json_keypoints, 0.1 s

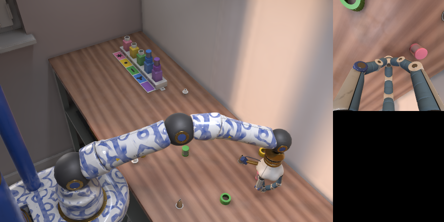R 650 -249 58, 2 1 -100, 99 16 2, 9, tips 0 -12 146, 11 7 146, -11 7 146. Base. Camera -38 -673 1110, 39 62 -69, 85 -53 1
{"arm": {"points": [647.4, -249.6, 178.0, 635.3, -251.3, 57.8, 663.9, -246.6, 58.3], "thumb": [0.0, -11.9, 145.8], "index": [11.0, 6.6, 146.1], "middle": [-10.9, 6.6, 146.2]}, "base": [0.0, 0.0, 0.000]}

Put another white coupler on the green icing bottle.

{"arm": {"points": [645.7, -200.0, 201.4, 637.6, -200.9, 81.2, 657.4, -197.6, 81.5], "thumb": [0.0, 0.2, 139.7], "index": [-4.4, -1.8, 136.7], "middle": [4.0, -2.0, 137.0]}, "base": [0.0, -0.2, 0.000]}
